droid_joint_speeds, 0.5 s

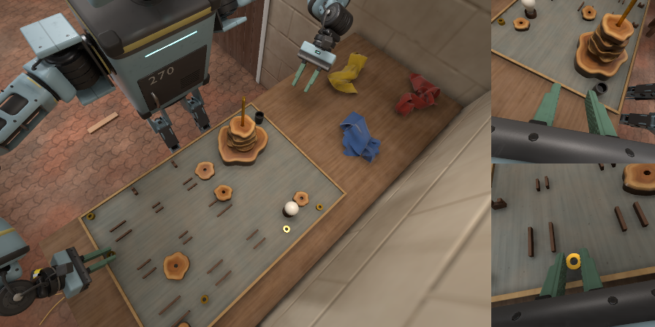R joints 111 72 -121 64 -32 81 -115, 438 -498 41, 0 71 -71, 100 0 1, 20. L joints 140 82 -119 117 -52 58 -50, 416 290 203, 19 -68 -70, -96 -27 0, 36. Torso joints 475. Base. Camera 706 -228 794, -29 29 -91, 64 76 4

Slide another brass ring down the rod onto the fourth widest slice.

[0.42, 0.20, 0.00, 0.78, -0.25, -0.22, 0.66, 1.00, -0.01, -0.01, 0.00, 0.00, 0.00, 0.00, 0.00, 0.68, 0.001, 0.000, 0.000, 0.000]
